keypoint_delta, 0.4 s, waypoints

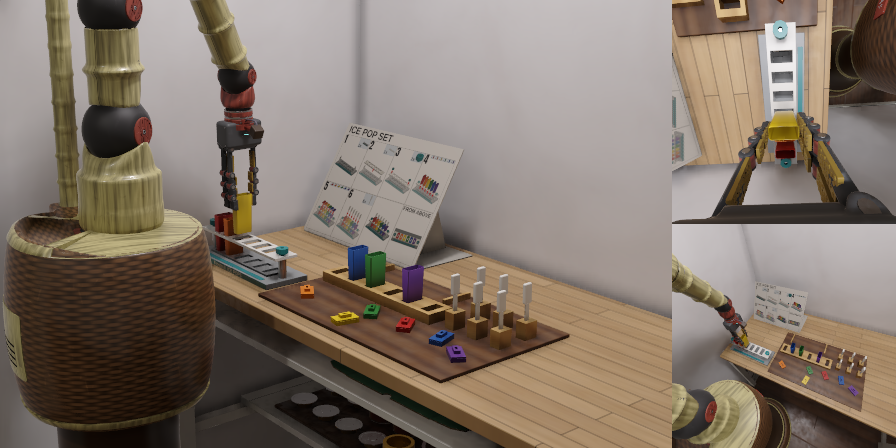R -214 605 2318, 1 100 0, -80 1 -60, 42. Base. Camera 767, 0 28 96, 100 0 0

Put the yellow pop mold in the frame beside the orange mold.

R501516502494501495504500504
